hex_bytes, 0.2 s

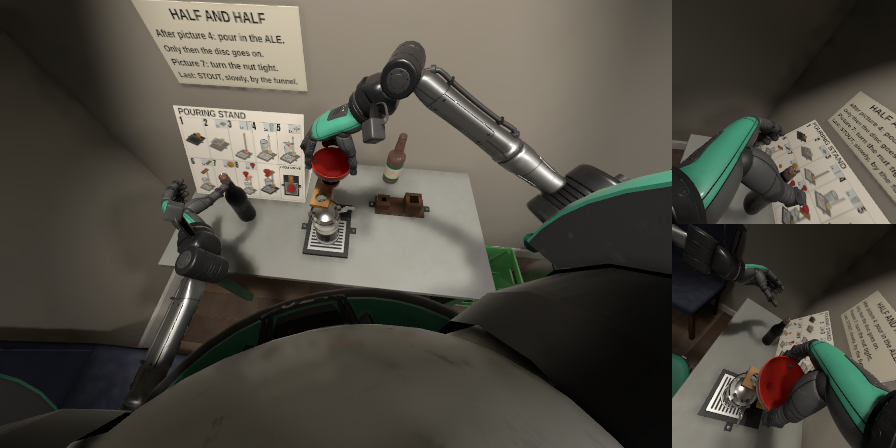R -10 361 347, 1 100 0, -96 1 27, 79, tips 15 -3 125, 24 95 127, 6 88 126, -10 42 56, -22 41 51. L -311 411 328, 11 27 96, 99 0 -11, 88, tips 15 5 124, 21 -98 126, 4 -98 125, -13 -98 121, -28 -97 106. Base. Head -14 60. Camera 703, 0 87 49, 100 0 0

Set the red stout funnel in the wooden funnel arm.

8678BD8A080080080053C800800800800800800800800800800800800800800800800800800800800800146800800800800800800800800800800800800800800800800800800800800
